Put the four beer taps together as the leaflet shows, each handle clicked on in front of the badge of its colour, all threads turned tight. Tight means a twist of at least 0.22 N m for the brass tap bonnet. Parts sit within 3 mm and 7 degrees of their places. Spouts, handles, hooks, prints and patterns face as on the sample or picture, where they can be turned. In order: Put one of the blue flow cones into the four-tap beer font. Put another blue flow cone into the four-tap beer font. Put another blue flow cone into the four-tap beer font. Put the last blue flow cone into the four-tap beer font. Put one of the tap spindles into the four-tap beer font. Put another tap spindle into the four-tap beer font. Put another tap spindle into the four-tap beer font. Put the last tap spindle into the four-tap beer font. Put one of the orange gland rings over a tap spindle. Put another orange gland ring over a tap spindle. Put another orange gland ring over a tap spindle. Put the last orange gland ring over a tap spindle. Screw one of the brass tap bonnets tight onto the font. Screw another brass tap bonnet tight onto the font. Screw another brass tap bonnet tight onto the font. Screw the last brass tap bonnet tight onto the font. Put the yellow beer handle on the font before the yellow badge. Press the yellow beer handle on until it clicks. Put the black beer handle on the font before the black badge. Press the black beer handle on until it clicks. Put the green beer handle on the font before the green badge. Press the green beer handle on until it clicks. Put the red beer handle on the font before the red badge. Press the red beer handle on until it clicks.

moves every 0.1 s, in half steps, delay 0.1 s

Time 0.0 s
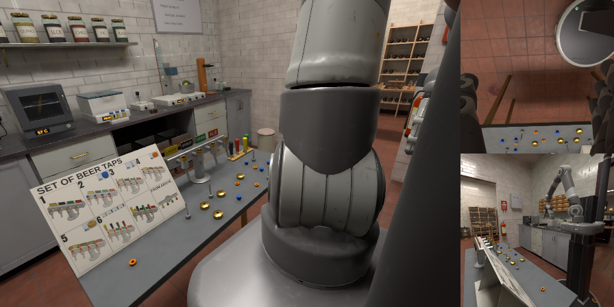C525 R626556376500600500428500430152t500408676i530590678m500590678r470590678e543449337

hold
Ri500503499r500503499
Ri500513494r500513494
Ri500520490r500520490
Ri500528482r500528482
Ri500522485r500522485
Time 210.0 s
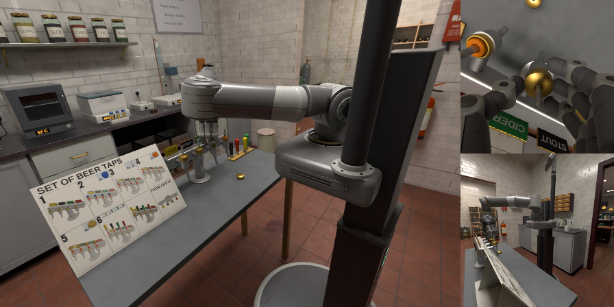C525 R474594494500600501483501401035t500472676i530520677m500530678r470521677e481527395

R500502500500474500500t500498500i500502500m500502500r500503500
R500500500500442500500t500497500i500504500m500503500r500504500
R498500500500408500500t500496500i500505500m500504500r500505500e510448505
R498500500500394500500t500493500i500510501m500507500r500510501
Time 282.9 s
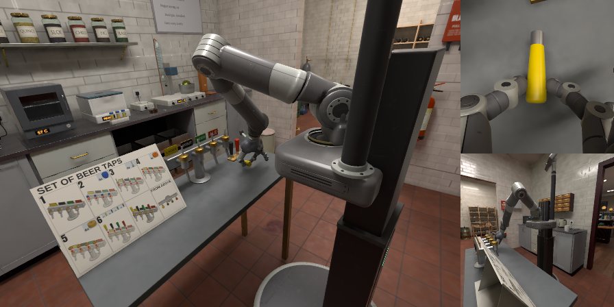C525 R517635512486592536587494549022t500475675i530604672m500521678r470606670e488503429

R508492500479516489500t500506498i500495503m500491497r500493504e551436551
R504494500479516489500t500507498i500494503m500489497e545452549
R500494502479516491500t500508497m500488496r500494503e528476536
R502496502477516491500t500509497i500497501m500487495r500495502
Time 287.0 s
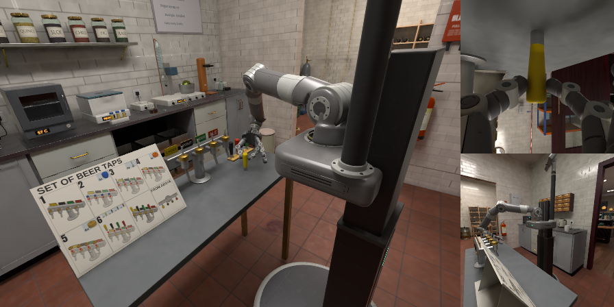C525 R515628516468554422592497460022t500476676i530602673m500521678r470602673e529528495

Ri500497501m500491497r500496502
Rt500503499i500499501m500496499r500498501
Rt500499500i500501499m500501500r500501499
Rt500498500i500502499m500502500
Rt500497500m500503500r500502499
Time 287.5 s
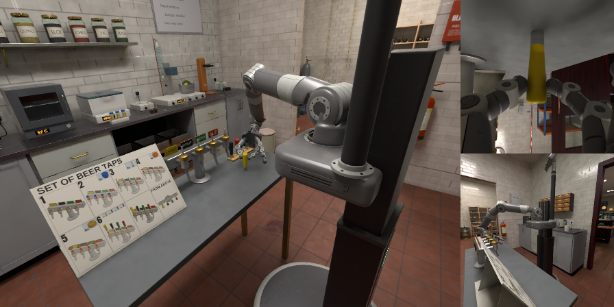C525 R515628516468554422592497460023t500475676i530600674m500522678r470600673e529528495

Rt500496500m500504500
Rt500492500i500508495m500509500r500508496
Ri500515491r500515491
Ri500518488r500518488
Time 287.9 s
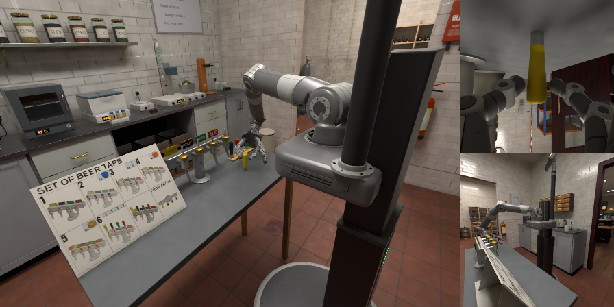C525 R515629516468554422592497460035t500470676i530605671m500528678r470605671e529528495

Ri500514489m500502500r500514489
Ri500509492r500509493
Ri500506495r500506495
Ri500504497
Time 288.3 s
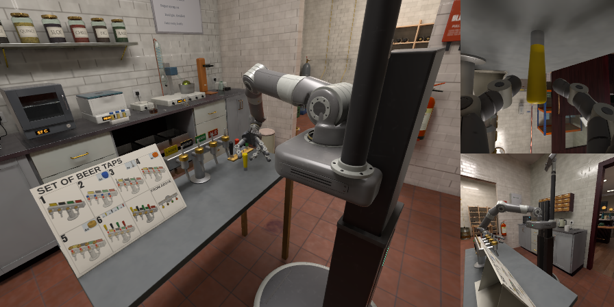C525 R515628516468554422592497460042t500466676i530621659m500531678r470623659e529528495

hold
hold
R500478500t500495500m500505500
R500458500t500494500m500506500
R500444500
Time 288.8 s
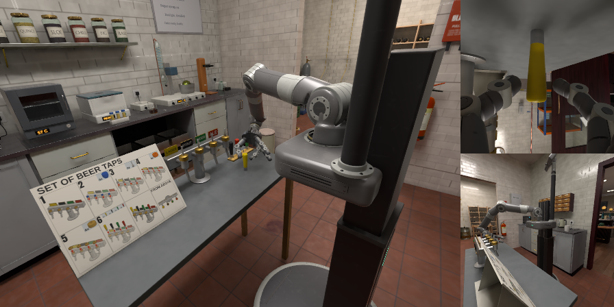C525 R515627516468554422592497460043t500466676i530624657m500532678r470624657e529526495

R500444498m500503500
R500456500
R500472500
R500486500
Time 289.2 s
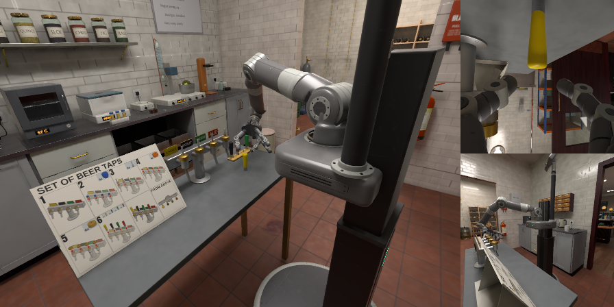C525 R515615516468554422592497460053t500461676i530624657m500537678r470624657e529517493

hold
R500498500
hold
R500500500t500499500m500501500
Rt500492503i500496504m500508502r500496504
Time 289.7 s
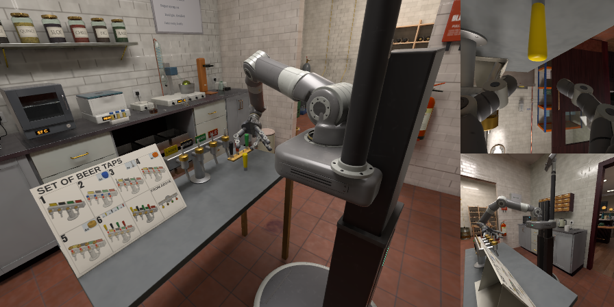C525 R515613516468554422592497460054t500461676i530624657m500537678r470624657e529516493

Rt500475505i500485511m500525504r500485511
Rt500458503i500474517m500536502r500473517
Rt500455498i500473516m500544498r500472516
Ri500479511r500479511
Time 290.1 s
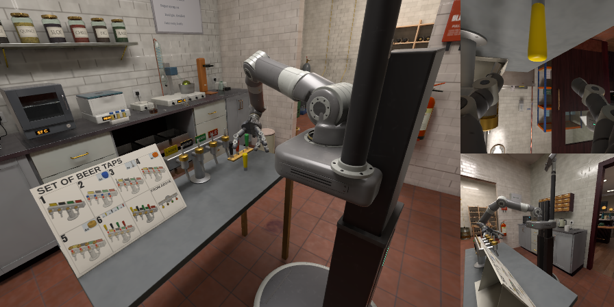C525 R515613516468554422592497460109t500433681i530606670m500566682r470606670e529516493

Rt500481495
Rm500506498
hold
Rt500502499i500495500m500497499r500495500
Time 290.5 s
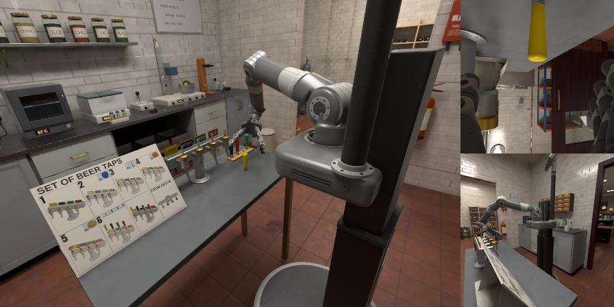C525 R515613516468554422592497460152t500409676i530591678m500590678r470591678e529516493

R500492498504502496500t500511500i500488500m500488500r500488500
R500486496512506493500t500512500i500488500r500488500e470470472
R500488494519510491500t500510500i500489500m500489500r500489500e458466461
R500494494521512489500t500508500i500489500m500489500r500489500
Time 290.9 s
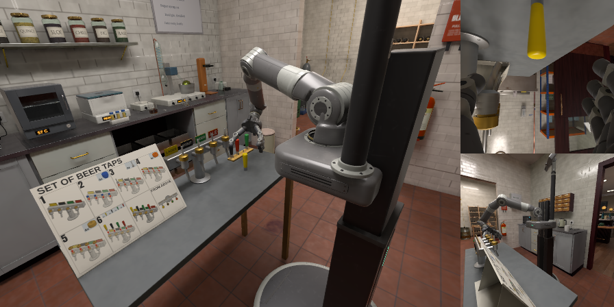C525 R515612516467560427590496457137t500418677i530579678m500579679r470578678e526512490

R500496496523514487500t500507500i500489500m500489500r500489500
R500496498527514484500t500506500i500489500m500489500r500489500
R498496496527516482500t500506499i500489500m500489500r500489500
R498496496527516482500t500507499i500489500m500489500r500489500
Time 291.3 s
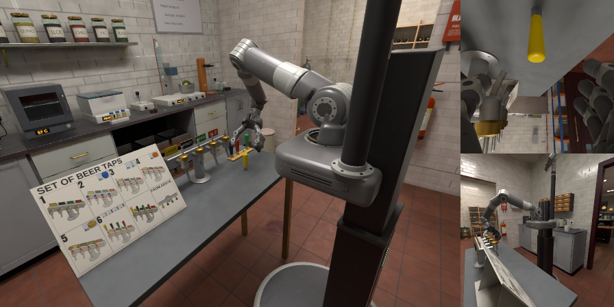C525 R515611516467575443584496447117t500426677i530566678m500566678r470565678e516505478

R498498496527516480500t500508499i500489500m500489500r500489500
R498496496525516479500t500509500i500489500m500489500r500489500
R496496494525514479500t500510500i500488500m500489500r500489500
R496498496525514477500t500510500i500488500m500488500r500488500
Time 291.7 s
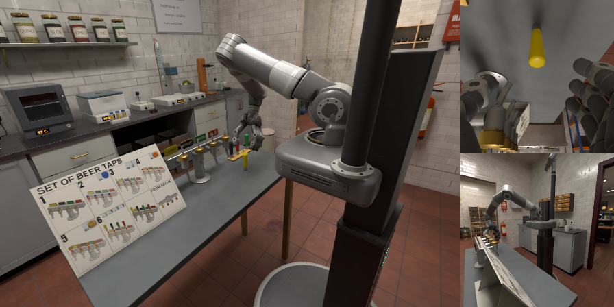C525 R515611515473589463576496435095t500434676i530553678m500553678r470552678e504500462

R496498496524516475500t500511500i500488500m500488500r500488500e443522414
R496498496522516475500t500511500i500488500m500488500r500488500
R496500496521514477500t500510500i500488500m500488500r500488500
R498500496519514479500t500511500i500494500m500494500r500494500
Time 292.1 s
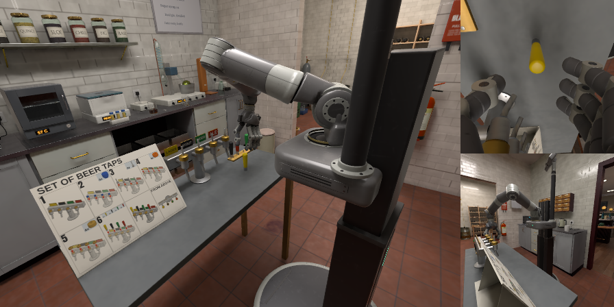C525 R514611515487598483567496426070t500446676i530539678m500539678r470539678e492504444

R498498498517514479500t500512500i500495500m500494500r500495500
R496500498515510481500t500512500
R496504498509506487500t500512500
R496506498504504492500t500502499i500498499m500498499r500498499
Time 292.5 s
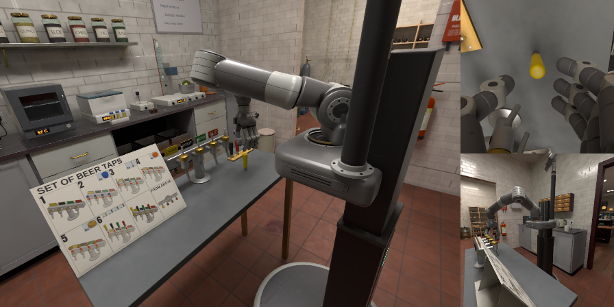C525 R514611514500600496559496420050t500459676i530532678m500532678r470532678e485512429

Rt500504499i500496499m500497499r500496499
Rt500501500i500499500m500500499r500499500
Rt500506499i500498500m500499500r500498500
Rt500508499i500498500m500497500r500498500
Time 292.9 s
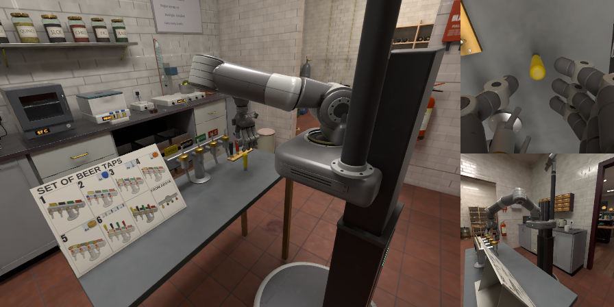C525 R513611514503600497558496419044t500463676i530530678m500530678r470530678e483514426

R500504498t500503500i500501500m500501500r500501500
R500524496r500502500
R502542496
R502548498
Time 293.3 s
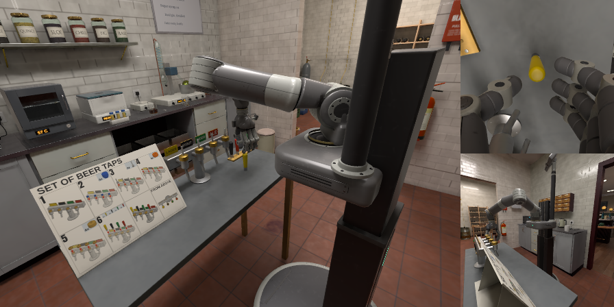C525 R514615514503600497558496419040t500467675i530531678m500531678r470531678e483515426

R500546500
R500536500
R500524500
R500512500
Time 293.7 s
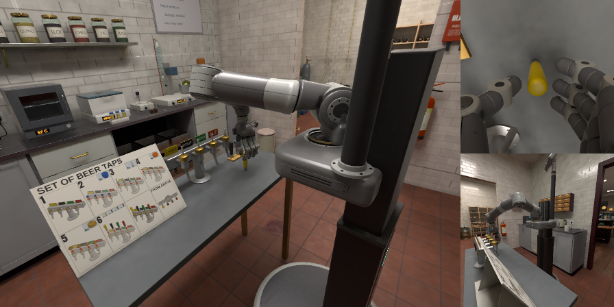C525 R514624514503600496558496419041t500467676i530531678m500531678r470531678e482522428

R500504500
hold
hold
Rt500508500i500492500m500493500r500492500
Rt500511500i500488500m500489500r500488500
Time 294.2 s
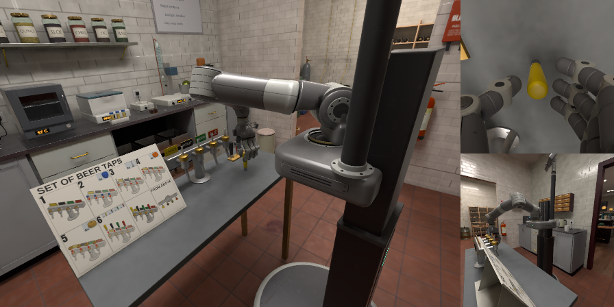C525 R514625514503600497558496419041t500467676i530531678m500531678r470531678e482523428

Rt500511500i500488500m500489500r500488500
Rt500501500i500499500m500500501r500499500
Rt500503499i500500499m500499500r500500499
Rt500505498i500500499m500498499r500500499
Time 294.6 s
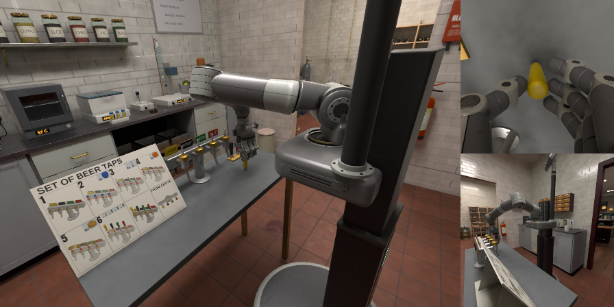C525 R514625514503600497558496419026t500475676i530521678m500524678r470522678e482523428

R500492500t500508498i500496499m500495499r500496499e498500494
R500478498e500494494
R498456496
R496428492i500498500m500493498r500498500
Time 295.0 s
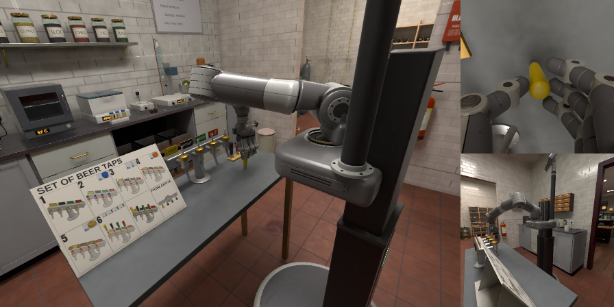C525 R513622513503600497558496419024t500478675i530519677m500525679r470519677e482522427

R493410482500496500500m500492498
R490402471500488500500
R482406459500480500500t500505499i500499500r500499500
R475412446498476500500
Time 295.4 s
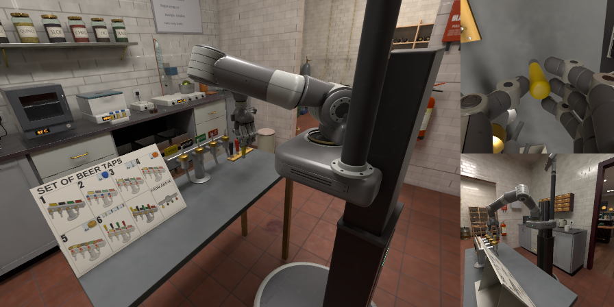C525 R512602509502600498563497423023t500478675i530517677m500525679r470518677e484509420

R468420438498476500500
R460430431500476498500i500499500m500491497r500499500
R452440427500474498500e527466411
R442446428498474500500
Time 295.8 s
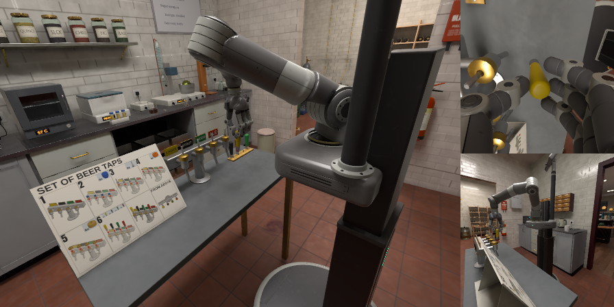C525 R504585494503600499577497436023t500478675i530517677m500525679r470517677e491495402

R432452434498474500500
R426456439498474500500
R417460445498476500500
R413462453498476500500
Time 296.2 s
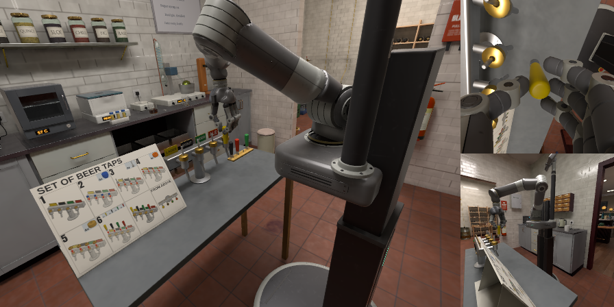C525 R488574480503600499588497452023t500478675i530516677m500525679r470516677e497489385

R410464457498474500500
R408464458498474500500
R408464458500476500500
R410464458500476500500
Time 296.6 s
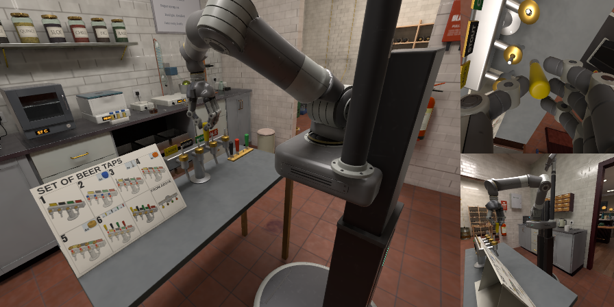C525 R468566470504600499595496470023t500478675i530516677m500525679r470516677e501487380

R414466459498480502500
R420470463498488502500
R436482472
R457496481
